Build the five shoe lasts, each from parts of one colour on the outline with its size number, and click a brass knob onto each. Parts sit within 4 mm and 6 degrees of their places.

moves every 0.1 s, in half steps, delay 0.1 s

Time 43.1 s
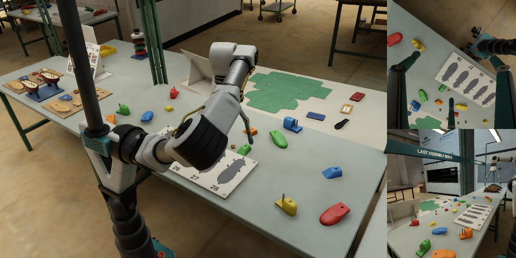C534 R515656472500600500417500557175t500404700i583548700m417548700e495597387

R497498500
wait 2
Re506500495
R496500501e508494494
Re509490493
Re509486493
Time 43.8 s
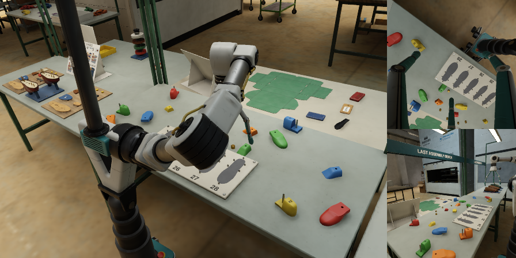C534 R515656473500600500417500556175t500404700i583548700m417548700e495595387

Re511484491
Re511480491
Re513478490
Re513474490
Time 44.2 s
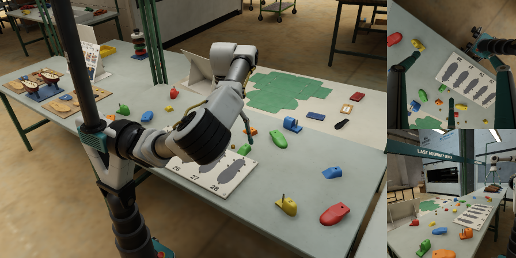C534 R515656472500600500418500557175t500404700i583548700m417548700e497591386

Re515472490
Re515468490
Re515468490
Re515468490
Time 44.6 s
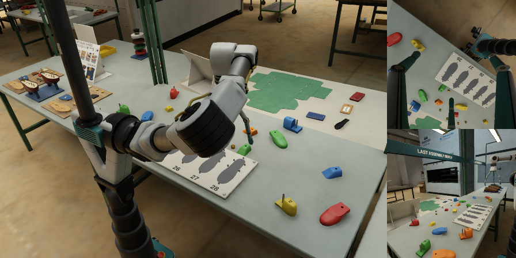C534 R515656472500600500418500557175t500404700i583548700m417548700e499585385

Re517468492
Re515466493
Re515466493
Re515466493
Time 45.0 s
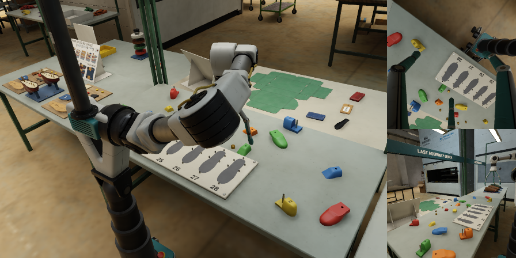C534 R515656472500600500418500557175t500404700i583548700m417548700e502579385

Re515466496
Re515466496
Re515466496
Re513466497
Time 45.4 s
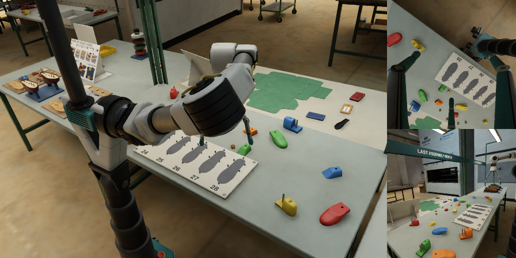C534 R515656472500600500417500556175t500404700i583548700m417548700e504572385

R497496500e513466497
Re514466499
Re514464499
Re513468500
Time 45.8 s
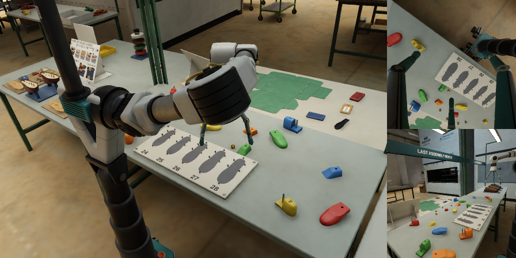C534 R515656472500600500418500557175t500404700i583548700m417548700e507566386

Re510474500
Re507480499
R496496501
Re500488497
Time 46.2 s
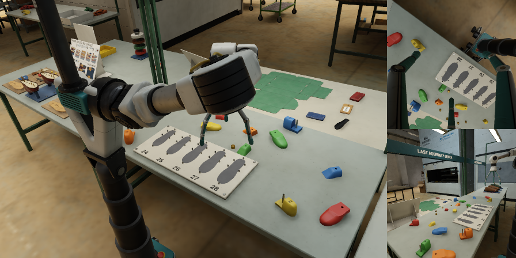C534 R515656472500600500418500557175t500404700i583548700m417548700e509562386

hold
hold
hold
hold
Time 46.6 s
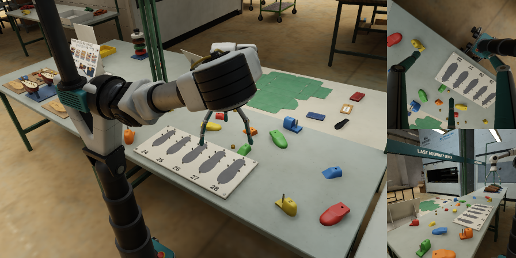C534 R515656472500600500417500557175t500404700i583548700m417548700e509561387

R498496501
R504496502
R514498499502502499500e497508490
R528500496503504498500e496518482
R542502492506506498500e494528477
R557506488506508498500e495538471
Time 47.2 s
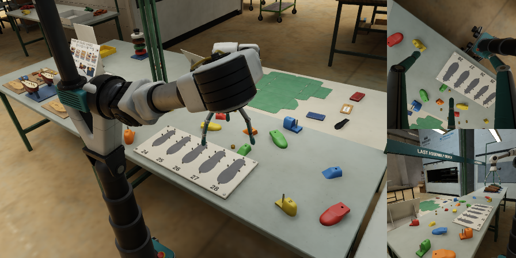C534 R519656472500600501418500557175t500404700i583548700m417548700e509563385

R570510483506510498500e495546468
R580514478506510498500e498554468
R586520473506510498500e499560470
R591528470505510496500e502564473
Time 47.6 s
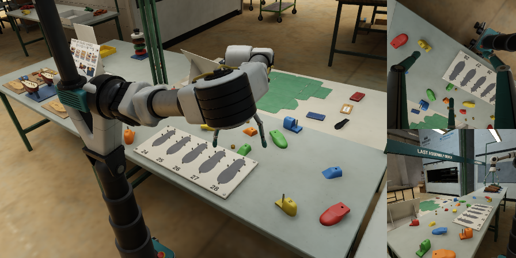C534 R531658469501600505421498562175t500404700i583548700m417548700e509572380

R593536466503510498500e504568476
R591542464502508499500e508572481
R588548464500508500500e511570489
R583554463e512570493
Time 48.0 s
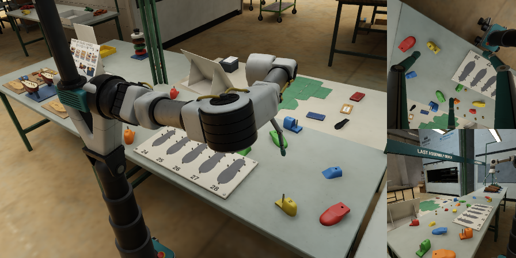C534 R546664464501600507425496566175t500404700i583548700m417548700e511584377

R576556464497504500500e514564499
R568556467494502499500e518560506
R561552470493500501500e519550511
R553550474493500501500e520544515
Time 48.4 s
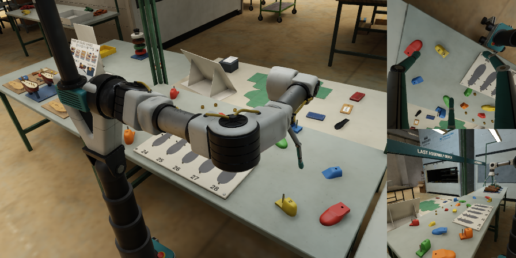C534 R559674458501600506426497567175t500404700i583548700m417548700e514594378

R547542476493500501500e518540514
R538536480493498501500e517536512
R530528484494498499500e513524513
R521520488494498499500e512520509
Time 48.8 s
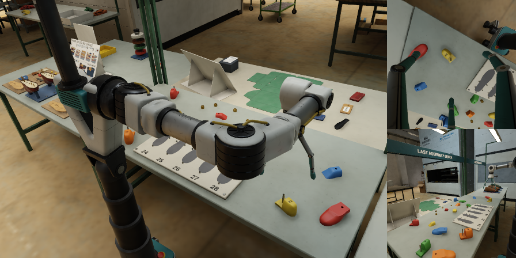C534 R567681454500600502426498567175t500404700i583548700m417548700e516599380

R511512491e506510508
R505504496e505504506
Re503504500
hold
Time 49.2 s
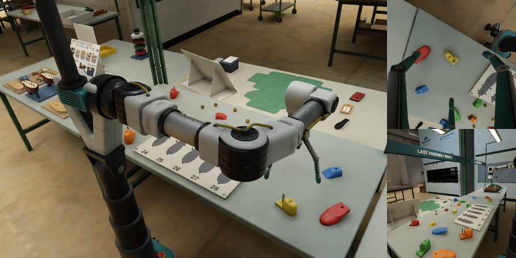C534 R570684452500600500425500567175t500404700i583548700m417548700e517601381

R497496500
R497496500
hold
Rt500504500i496498500m504498500
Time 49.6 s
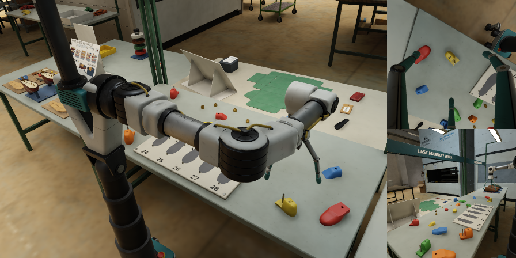C534 R570684452500600500425500567175t500404700i583548700m417548700e517601381

Rt500510500i491495500m509495500
R497496500500502500500t500512500i490494500m510494500
Rt500511500i491495500m509494500
R498498497500504500500t500511500i491495500m509495500
R498498497500508500500t500511500i491495500m510495500
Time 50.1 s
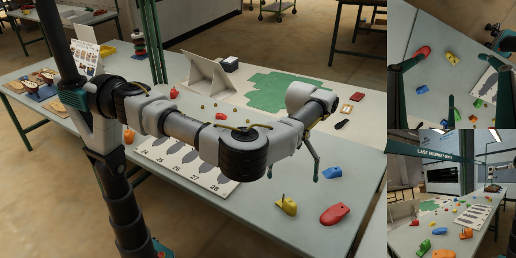C534 R570684452500600500426500567150t500419700i570541700m430540700e517601381

R499498496500510500500t500511500i491495500m510495500
R499496496500510500500t500511500i491494500m509494500
R499496496500510500500t500511500i490494500m509494500
R498496494500510500500t500511500i490494500m510494500
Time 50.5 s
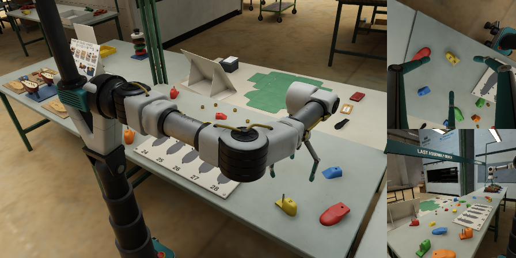C534 R571684451500600500429500571121t500434700i559534700m442533700e517601380

R498498494500510500500t500511500i490495500m510495500
R499498496499510498500t500511500i490495500m510495500
R499498496499510498500t500511500i490494500m510494500
R498496497500512500500t500512500i490494500m510494500
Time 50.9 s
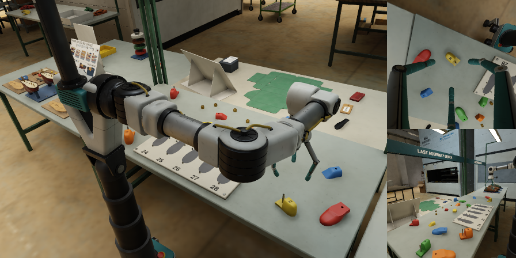C534 R571684450500600500434500575092t500449700i546527700m455526700e517601380

R498496497500512500500t500512500i490494500m510494500
R499496496500512500500t500502500i497498500m503498500
R499498496500510500500t500515497i480489496m520489496
R499498496500510500500t500503500i497498500m503498500
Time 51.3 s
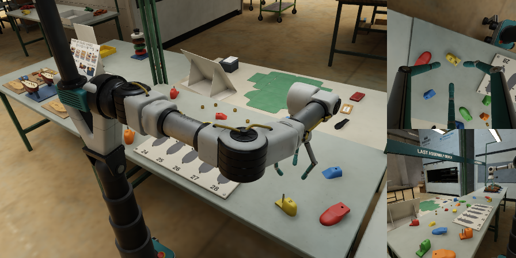C534 R571684450500600500439500579069t500459700i536521700m464520700e516601380

R499504496502510499500t500510498i489494498m511494498
R499518496502510499500t500495501i506503501m494503501
R498538494500510500500t500497501i504502501m496502501
R498564494500510500500
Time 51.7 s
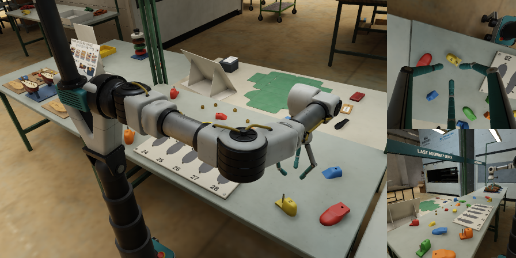C534 R572686449500600500444500583052t500466699i528516698m472516698e516601380

R498586497500510500500
R498600497499510498500
R498602497499508498500
R499592498
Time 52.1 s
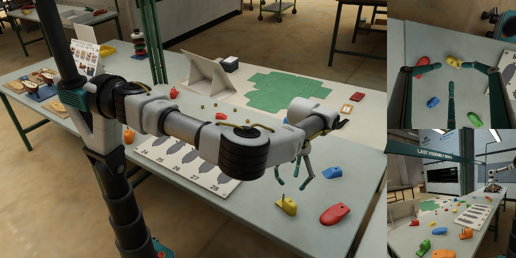C534 R572700448500600500448500586060t500464700i532518700m469518700e519601382

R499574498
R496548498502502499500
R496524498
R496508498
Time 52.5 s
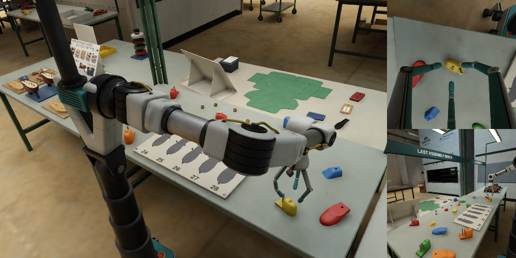C534 R572712448500600500450500586060t500464700i532518700m469518700e521602385

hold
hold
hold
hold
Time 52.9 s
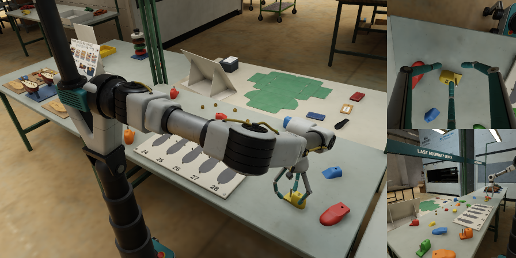C534 R572713448500600500450500587060t500464700i532518700m469518700e521602385

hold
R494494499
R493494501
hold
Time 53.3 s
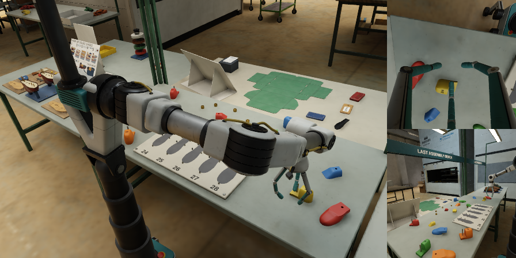C534 R572713448500600500450500587060t500464700i532518700m469518700e521602385

hold
hold
R504496505500498500500
R511496511500492500500
R536494530500482500500
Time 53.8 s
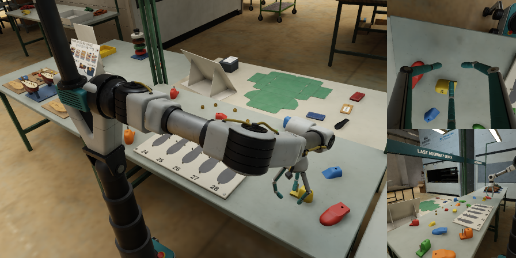C534 R572713448500600500450500586060t500464700i532518700m469518700e521602385

R558494548500472500500
R579494565500464500500
R585498570500462500500
R572500560500468500500
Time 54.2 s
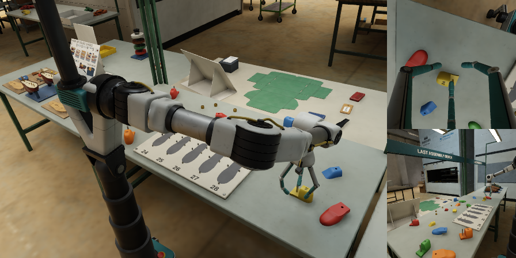C534 R582712456500600500437500577060t500464700i532518700m469518700e528605396

R552502543499476498500
R527502522
R509500508500494497500
hold
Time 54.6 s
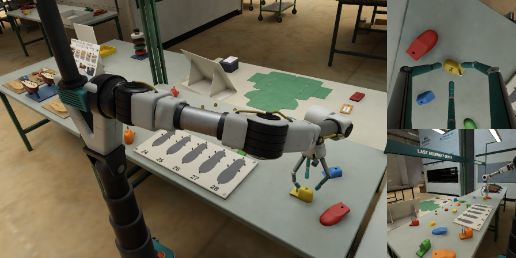C534 R591713463499600499427500569060t500464700i532518700m469518700e532607403

hold
hold
R497498500500500500500
R498502501
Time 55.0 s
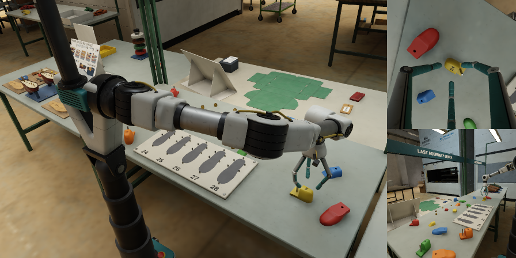C534 R591713463500600500427500568060t500464700i532518700m469518700e532607403

R501510502
R503520500
R503534500500498500500
R503544500
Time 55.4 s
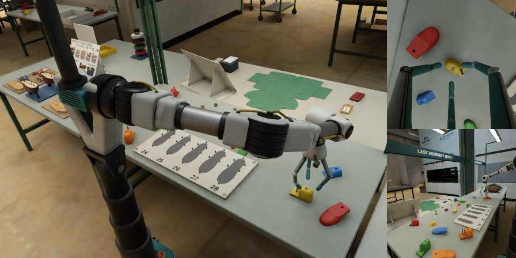C534 R592717463500600500427500568060t500464700i532518700m469518700e533608405

R502552499
R498552501
R497546500
R497536500
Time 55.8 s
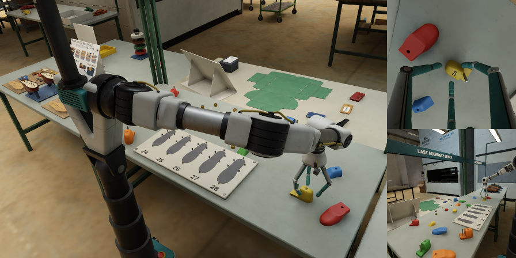C534 R593725463500600500426500567060t500464700i532518700m469518700e535611408

R497522500
R497512500t500503500i497499500m503499500
Rt500509500i492496500m508496500
Rt500513500i489494500m511494500
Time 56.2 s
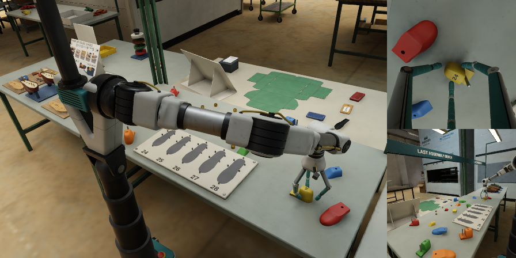C534 R593729463500600500426500567053t500468700i529517700m472517700e535612410

Rt500513500i501500500m511494500
Rt500501499i497498499m503498499
Rt500504497i489494496m509495496
Rt500505497i482490495m510494496
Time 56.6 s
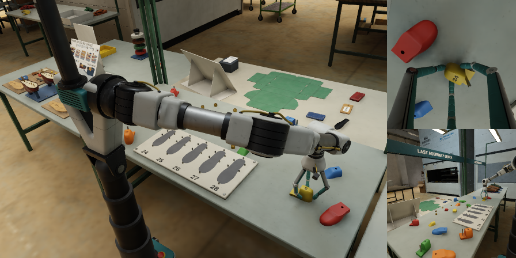C534 R593729463500600500426500567043t500474699i527515699m476513699e535612410

Rt500507498i484493496m512495496
Rt500508498i484493496m514496496
Rt500510497i483492495m517495495
R494494499i482491495
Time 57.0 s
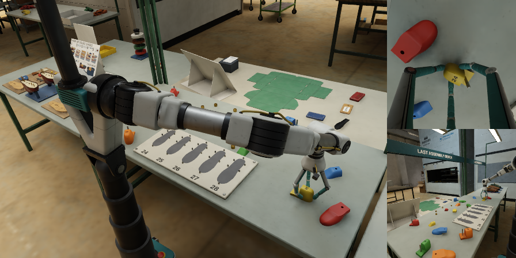C534 R593729463500600500426500567041t500475698i525514699m476512699e535612410

R494488499m517495495
R494476502
R483452511500496500500m518495495
R467430526500490500500
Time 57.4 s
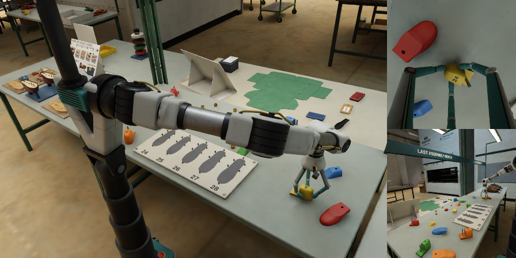C534 R592726464500600500426500567040t500476698i526514699m477513699e535611409

R438426551500480500500
R411438575500472500500i480492495
R384462596500464500500
R369480612501460502500e514498527
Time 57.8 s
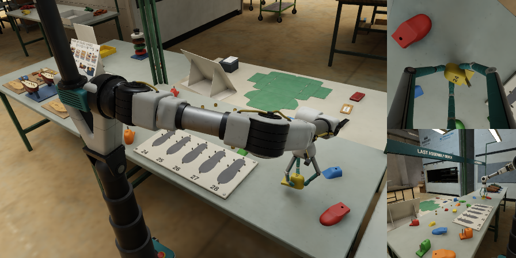C534 R580717474500600500417500556040t500476698i526515699m477513699e534608406

R358490621501456502500
R355494623501454502500t500507499i480491494m518495495
R354496622501454502500
R354496622500454503500
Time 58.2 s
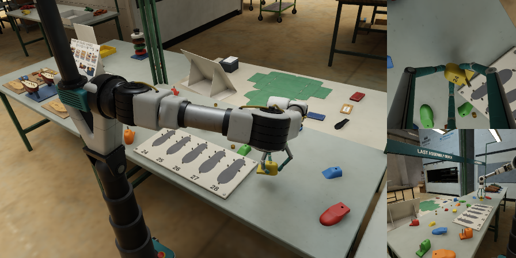C534 R557716495500600500406500534041t500476698i526515699m477514699e537609414

R354496622500454503500e526512599
R355496623501454502500i479492494
R355496623501454502500
R354496622501454502500
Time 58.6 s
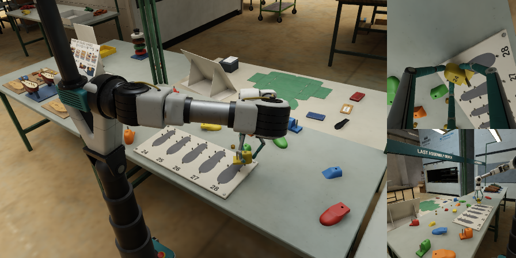C534 R534716515499600500400499508041t500476698i526515699m477514699e541612432

R354496622501454502500
R354496622500454500500e496516651
R356496621500454500500
R355496623500454500500
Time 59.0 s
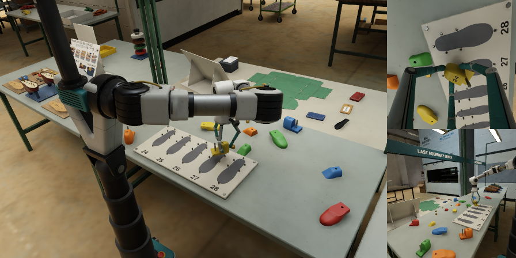C534 R511716536499600500402499481041t500476698i526515699m477514699e541615457

R355496623501454502500
R354496622501454502500t500506499m519496495
R354496622501454502500e434518656
R354496622501454502500e421510656
